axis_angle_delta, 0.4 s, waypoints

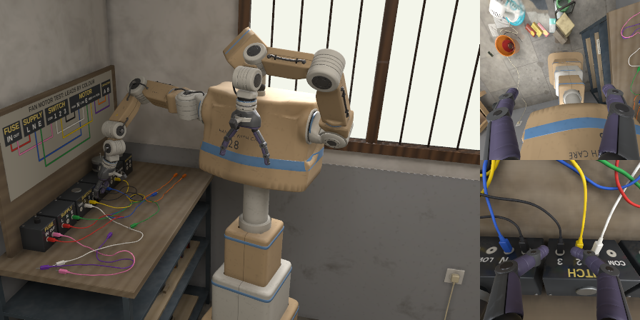R 114 -678 69, 8 -35 -93, 97 23 0, 33, tips 0 -26 145, 0 24 146. L 276 69 452, 0 0 -100, 0 -100 0, 126, tips 0 75 146, 0 -74 147. Base. Camera 1459 617 981, -83 -40 -38, -44 90 3

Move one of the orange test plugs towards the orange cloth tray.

right position: -1.1 4.4 3.0; rotation: 0.00 -0.01 -1.00 19.0; gripper: 4.0; thumb: 0.0 -0.4 0.0; index: 0.0 0.4 0.0
left position: -0.1 0.0 0.0; rotation: -0.44 -0.85 -0.28 0.1
base: 0.0 0.0 0.0
